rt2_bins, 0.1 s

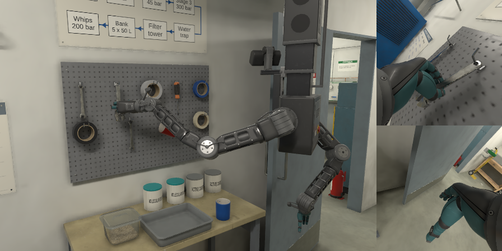R -24 -152 752, 4 4 -100, 4 -100 -4, 96, tips 15 -12 123, 21 106 124, 4 106 125, -13 107 122. L 837 393 1474, 88 -45 -14, -46 -89 0, 17, tips 15 -31 124, 24 -62 125, 6 -64 125, -10 -42 56. Base. Camera -216 1474 1601, 50 -85 -16, -87 -50 -1

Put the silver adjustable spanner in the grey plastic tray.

0 128 128 128 128 128 128 0 128 128 128 128 128 128 128 128 128 128 128 128 123 131 129 131 134 128 249 128 128 128 128 128 128 128 128 128 128 128 128 128 128 128
